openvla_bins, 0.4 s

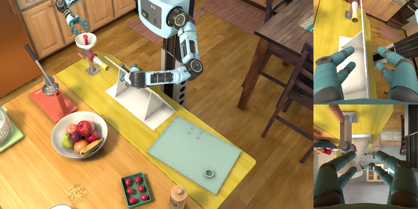R -478 -473 1888, 64 76 -4, 69 -56 46, 38, tips 19 -27 131, 19 27 131, -19 27 131, -19 -28 131. L -141 -159 1533, -25 -20 95, 68 -74 3, 44, tips 19 30 131, 19 -30 131, -19 -30 131, -19 30 131. Base. Camera 1360, 1 -63 -77

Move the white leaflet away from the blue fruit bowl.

128 128 128 128 128 128 87 128 128 128 128 128 128 128 128 128 128 128 128 129 99 96 97 104 147 100 128 128 128 128 128 128 128 128 128 128 128 128 128 128 128
